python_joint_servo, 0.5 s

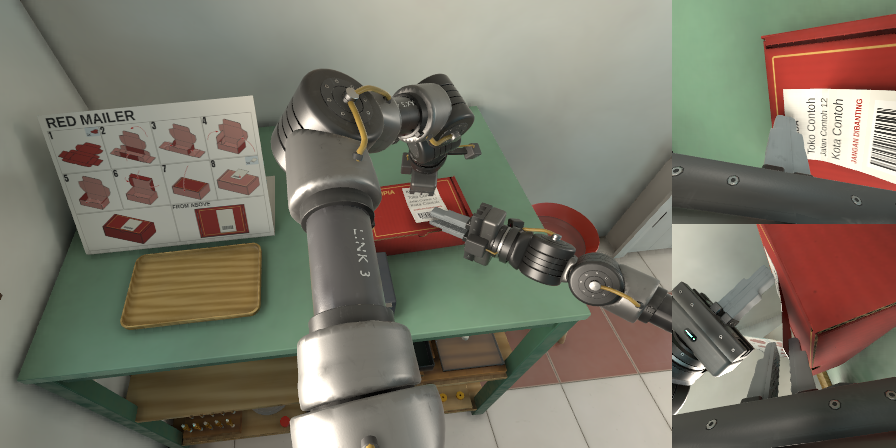R joints 55 -1 -79 66 -4 0 -29, 612 238 87, 38 92 -12, -16 -6 -99, 12. L joints 103 25 -125 75 -52 0 -123, 706 282 80, 38 2 -93, -92 -6 -38, 0. Torso joints 682. Base. Camera 82 291 706, 60 18 -78, 24 -97 -4
right.servo_j([0.964, -0.021, -1.374, 1.154, -0.063, 0.004, -0.515])
right.gripper.move(0.012)
left.servo_j([1.800, 0.438, -2.184, 1.312, -0.899, 0.008, -2.153])
left.gripper.move(0.000)
torso.move(0.682)
base.move(0.000, 0.000, 0.000)

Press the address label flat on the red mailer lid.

right.servo_j([0.959, 0.118, -1.354, 1.338, -0.089, -0.042, -0.495])
left.servo_j([1.802, 0.435, -2.184, 1.307, -0.907, 0.021, -2.154])
left.gripper.move(0.004)
